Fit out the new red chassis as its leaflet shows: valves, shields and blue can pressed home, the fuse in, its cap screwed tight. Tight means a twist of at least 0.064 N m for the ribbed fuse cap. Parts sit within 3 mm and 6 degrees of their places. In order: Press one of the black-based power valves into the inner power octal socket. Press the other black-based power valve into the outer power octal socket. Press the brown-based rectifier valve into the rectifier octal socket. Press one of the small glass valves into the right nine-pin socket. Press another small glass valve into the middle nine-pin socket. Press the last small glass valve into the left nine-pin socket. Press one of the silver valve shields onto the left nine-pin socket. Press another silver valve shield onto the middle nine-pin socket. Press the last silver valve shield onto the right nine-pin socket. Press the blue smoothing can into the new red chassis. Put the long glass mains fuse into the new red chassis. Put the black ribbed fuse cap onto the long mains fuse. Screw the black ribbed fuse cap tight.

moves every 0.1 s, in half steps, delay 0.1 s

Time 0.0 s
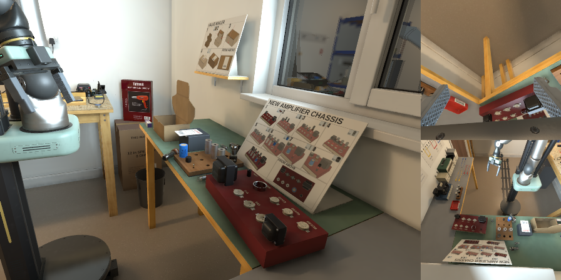C519 R410529384539592497514497599110e350431456

hold
R497500499 B501500500
R493500495 B504500500
R486500492 B507500500
R483500491 B510500500
R481500491 B512500500
R481500491 B512500500
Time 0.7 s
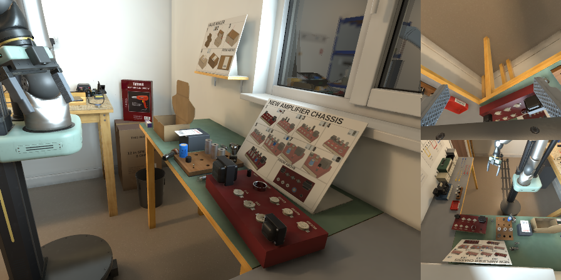C519 R410529384539592497514497599110e352431457

R481500491 B511500500
R483500491 B509500500
R490500494 B506500500
hold
hold
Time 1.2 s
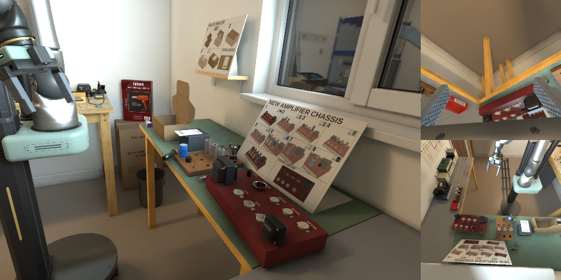C519 R410529384539592497514497599110e357431459

R503500501 B500500498
R504500502500498500500 B500500497
R505500504 B500500496
R505500504500498500500 B500500494
R509500507500498500500 B500500493
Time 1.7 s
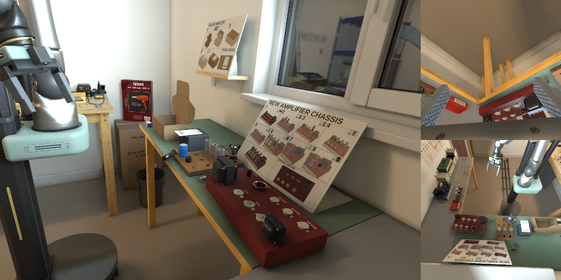C519 R410529384539592497514497599110e357431459

R510500508500496500500 B500500492
R510500508500496500500 B500500491
R510500508500496500500 B500500490
R512500509500496500500 B500500489
R513500511500496500500 B500500488
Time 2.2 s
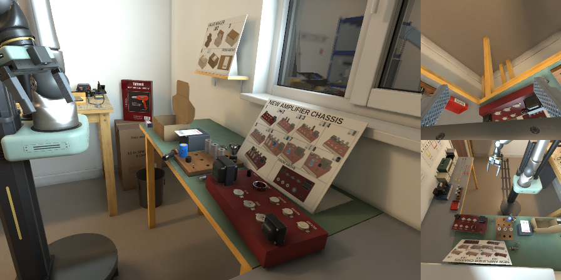C519 R410529384539592497514497599110e357431459

R514500513500494500500 B500500487
R514500513500494500500 B500500486
R517500513500494500500 B500500485
R518500515500494500500 B500500484
R518500515500492500500 B500500483
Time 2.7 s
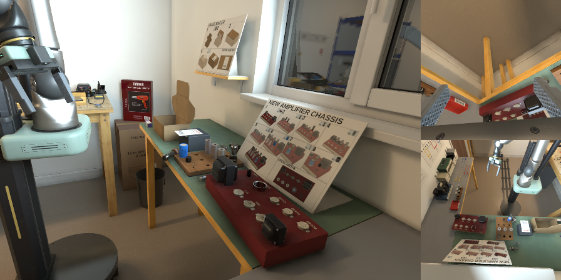C519 R410529384539592497514497599110e356431459

R518500515500492500500 B500500482
R519500517500492500500 B500500481
R520500518500492500500 B500500480
R523500519500492500500 B500500480
R523500519500492500500 B500500480
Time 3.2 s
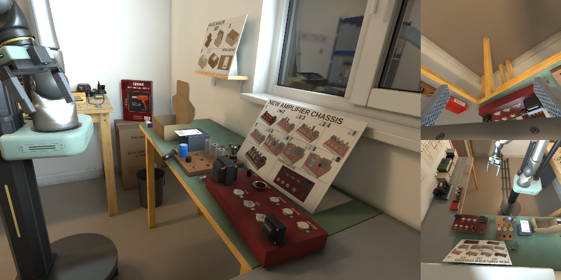C519 R410529384539592497514497599110e356431459

R523500519500492500500 B500500479
R523500519500492500500 B500500478
R524500521500490500500 B500500477
R524500521502490499500 B500500477
R524500521502490499500 B500500477
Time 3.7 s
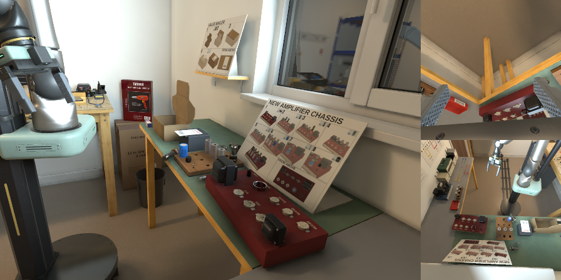C519 R410529384538592497514498599110e356431459

R525500523500490500500 B500500476
R525500523500492500500 B500500476
R524500521500492500500 B500500476
R527500522500490500500 B500500476
R527500522500490500500 B500500476
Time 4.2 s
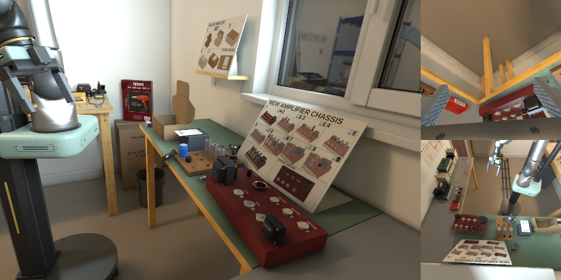C519 R410529384538592497514497599110e356431459

R527500522500490500500 B500500476
R525500523500490500500 B500500475
R525500523500490500500 B500500475
R524500521499490498500 B500500476
R526500520500490500500 B500500477
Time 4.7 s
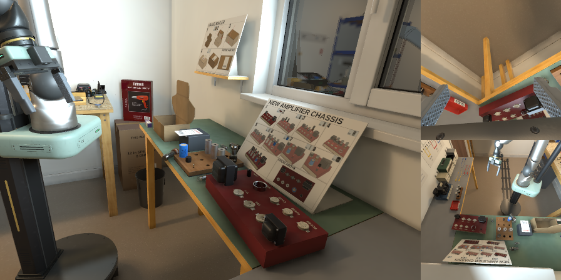C519 R410529384538592497514497599110e356431458

R525500523500490500500 B500500477
R524500521500492500500 B500500477
R524500521500492500500 B500500477
R526500520500490500500 B500500477
R523500519500490500500 B500500478
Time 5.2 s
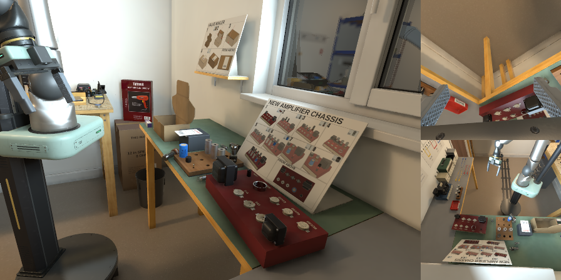C519 R410529384538592497514497599110e355431458

R521500520500492500500 B500500479
R521500520500492500500 B500500480
R522500517500492500500 B500500480
R521500516502492499500 B500500480
R519500517502492499500 B500500481
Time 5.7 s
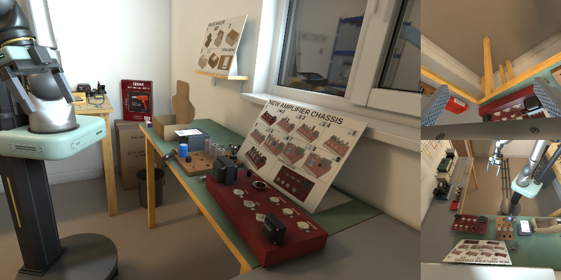C519 R410529384538592497514498599110e355431458

R519500517500494500500 B500500483
R518500515500494500500 B500500484
R515498514500494500500 B500500484
R514500513500494500500 B500500485
R514500513500494500500 B500500486
